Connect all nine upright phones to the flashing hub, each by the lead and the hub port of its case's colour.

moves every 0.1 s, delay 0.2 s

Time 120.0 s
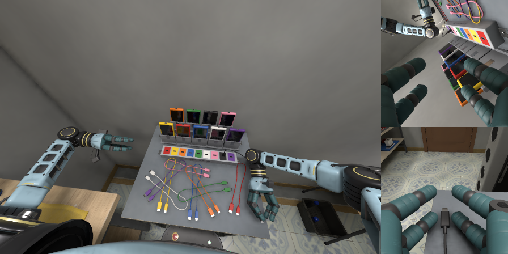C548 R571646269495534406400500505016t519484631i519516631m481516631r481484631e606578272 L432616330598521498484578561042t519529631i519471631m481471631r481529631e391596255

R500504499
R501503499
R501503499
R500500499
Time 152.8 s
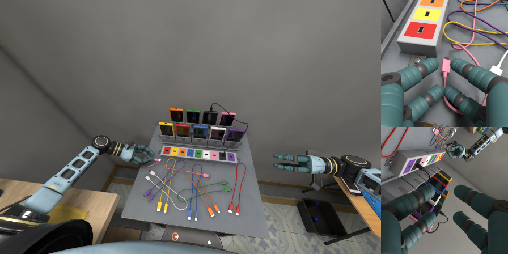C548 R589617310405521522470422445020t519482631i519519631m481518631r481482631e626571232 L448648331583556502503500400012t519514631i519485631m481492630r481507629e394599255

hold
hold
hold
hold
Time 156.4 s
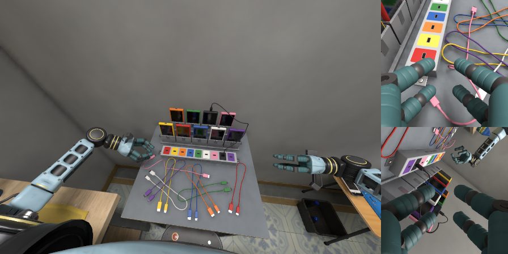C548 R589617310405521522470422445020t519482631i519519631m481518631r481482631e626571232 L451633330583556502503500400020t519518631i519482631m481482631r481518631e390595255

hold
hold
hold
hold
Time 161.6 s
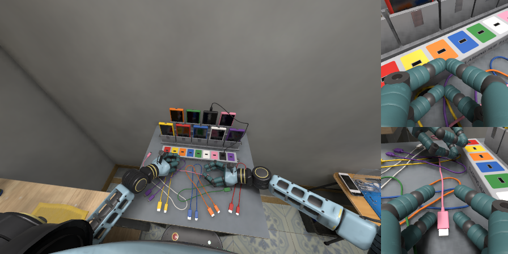C548 R520644310409534523525500597020t519482631i519519631m481518631r481482631e613593243 L482643327555552566577500436000t519508630i519495631m481493631r481506631e414612224

L500502500m500504498
L500504501
L500506501
L500506500
L500506499t500490495i500517491m500516491r500483491
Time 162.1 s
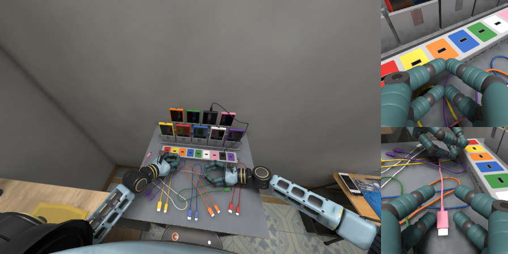C548 R520644310409534523525500597020t519482631i519519631m481518631r481482631e613593243 L482645328555552566577500436000t519508630i519495631m481493631r481506631e414612225

L500506499t500475484i500536471m500536472r500464471
L499505499t500465470i500546447m500546448r500454447
L499503499t500465470i500546445m500546447r500454446
L499503499m500546447
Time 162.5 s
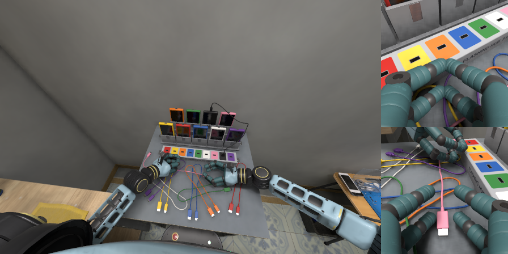C548 R520644310409534523525500597020t519482631i519519631m481518631r481482631e613593243 L482647328555552566577500436000t519505629i519496630m481495630r481504630e414612225

L500503499t500466472
hold
L500499499m500546447r500454446
Li500547445m500547447
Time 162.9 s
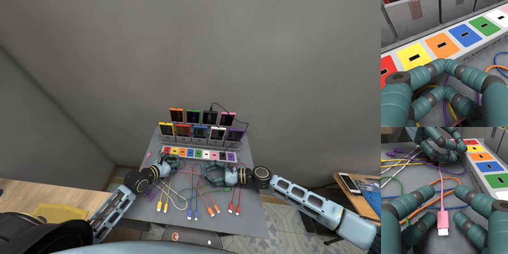C548 R520644311409534523525499597020t519482631i519519631m481518631r481482631e613593243 L482647328555551566577500436000t519505628i519496630m481495630r481504630e414612225

hold
Lr500453446
hold
hold
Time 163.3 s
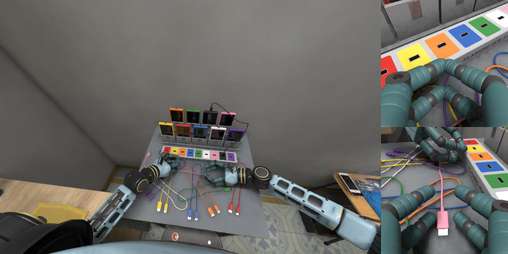C548 R520644311409534523525499597020t519482631i519519631m481518631r481482631e613593243 L482647328555552566577500436000t519505628i519496630m481495630r481504630e414612225

hold
R498500499500499500500
R496501499500498500500
R494502500
R494503500500498500500
R495503500500498500500
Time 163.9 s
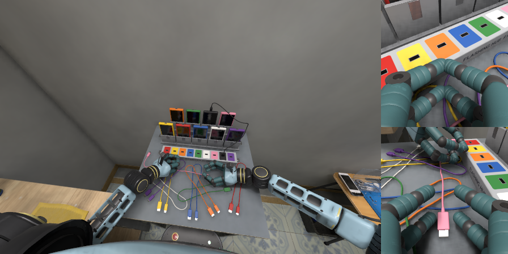C548 R519645311409534522523500597020t519482631i519519631m481518631r481482631e612594244 L482647328555552566577500436000t519505628i519496630m481495630r481504630e414612225

R497504499
R498505499
R499505499
R500505500
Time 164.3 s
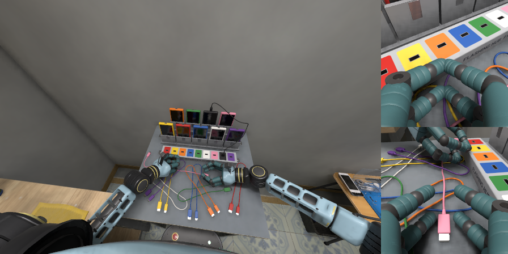C548 R518646311408534520521500598020t519482631i519519631m481518631r481482631e611595245 L482647328555552566577500436000t519505628i519496630m481495630r481504630e415612225

R500504500
R500503499
R499503499
hold
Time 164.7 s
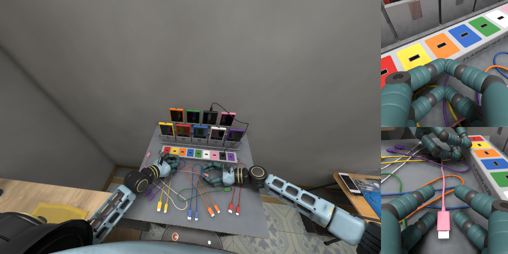C548 R518648311408534520522500598020t519482631i519519631m481518631r481482631e610596245 L482647328555552566577500436000t519505628i519496630m481495630r481504630e415612225

R500500499
hold
hold
hold
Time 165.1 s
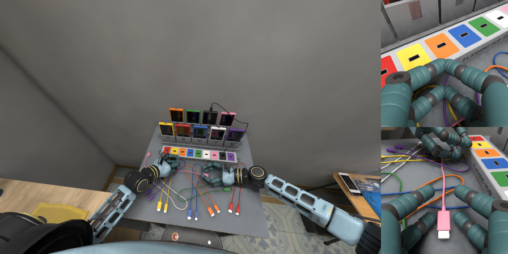C548 R518648311408534520522500598020t519482631i519519631m481518631r481482631e610596245 L482647328555552566577500436000t519505628i519496630m481495630r481504630e415612225

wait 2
Rt500503500i500497500m500494500r500506500
Rm500484497r500515498
hold
R499500499m499489498r499510499
R499500499m498490498r498510498
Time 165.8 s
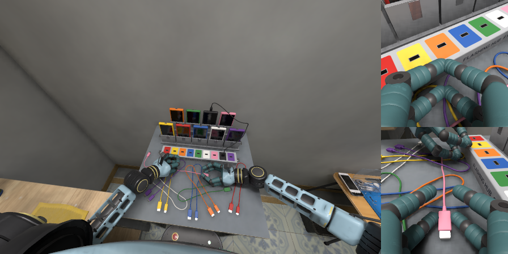C548 R518648311408534520522500598015t519484631i519516631m481514632r481486632e610596245 L482647328555552566577500436000t519505628i519496630m481495630r481504630e415612225

Rm498490497r498510497
Rm498490497r498509497
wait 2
R503497498500500499500
R508494497499501498500
R517489494499501496500
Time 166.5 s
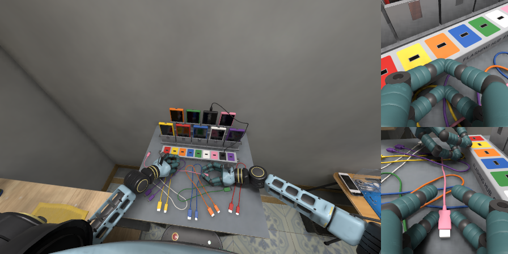C548 R518648311408534520522500598015t519485631i519516631m481514633r481486633e610595245 L482647328555552566577500436000t519505628i519496630m481495630r481504630e414612225

R525485492498501494500
R530483490498501493500
R532483489498501493500
R532484488498501494500
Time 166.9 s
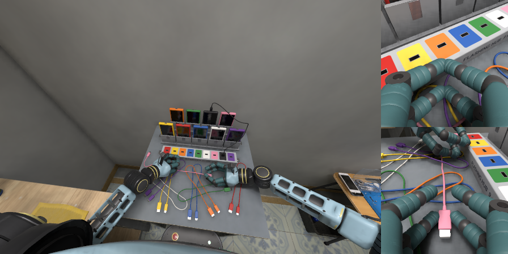C548 R524644309410539521523500597015t519485631i519516631m481514633r481486633e616588242 L482647328555552566577500436000t519505628i519496630m481495630r481504630e414612225

R532484487499501494500
R532484487499501494500
R533485487499501494500
R533485487498501495500
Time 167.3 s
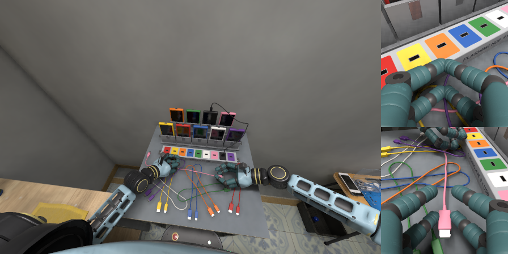C548 R535639305414546522524500597015t519485631i519516631m481514633r481486633e623578237 L482647328555552566577500436000t519505628i519496630m481495630r481504630e414612225

R533485487499501496500
R533486487499501496500
R532486488
R527489490499500497500
